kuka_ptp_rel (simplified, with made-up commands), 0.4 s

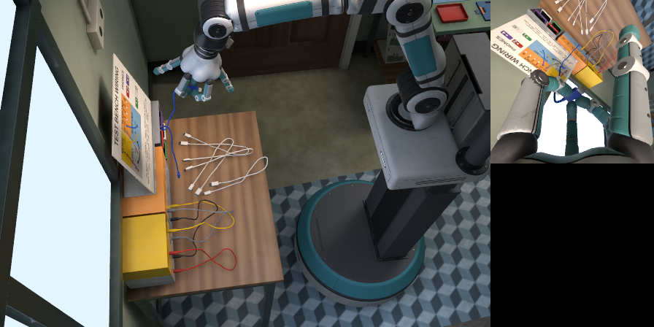R joints 2 17 83 0 62 -82, 685 -18 1369, 30 -1 -95, 16 99 4, 16, tips 0 -14 132, 99 -32 141, 6 14 133, -11 15 132, -98 -32 141. Torso joints 849. Base. Camera 628 781 2360, -5 -49 -87, -99 11 0

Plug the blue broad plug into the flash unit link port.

GRIP(0.8)
